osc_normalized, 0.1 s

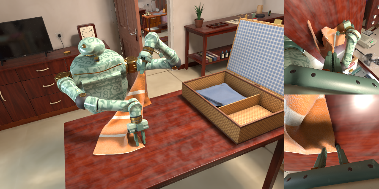R 657 82 798, 42 -7 -91, -6 99 -11, 30. L 397 223 1094, 27 -50 -82, 68 -50 53, 3. Base. Camera 1452 -129 1596, -82 26 -51, 36 93 -10

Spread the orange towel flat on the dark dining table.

[0.002, -0.011, -0.001, 0.000, 0.000, 0.000, 0.58, 0.000, 0.000, 0.000, 0.000, 0.000, 0.000, 0.97, 0.000, 0.000, 0.000]
